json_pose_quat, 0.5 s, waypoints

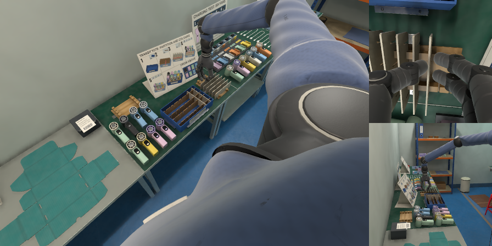R 731 -756 881, -6 -1 -100, 99 9 -6, 8, tips 0 -16 176, 15 14 178, -15 14 178. Base. Camera 111 -56 1720, 42 -35 -83, -64 -77 0
{"arm": {"position": [0.731, -0.756, 0.881], "rotation": [0.020, -0.673, -0.739, 0.024], "gripper": 0.008, "thumb": [0.000, -0.016, 0.176], "index": [0.015, 0.014, 0.178], "middle": [-0.015, 0.014, 0.178]}, "base": [0.000, 0.000, 0.000]}

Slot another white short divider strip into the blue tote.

{"arm": {"position": [0.731, -0.757, 0.867], "rotation": [0.020, -0.672, -0.739, 0.026], "gripper": 0.007, "thumb": [0.000, -0.015, 0.176]}}
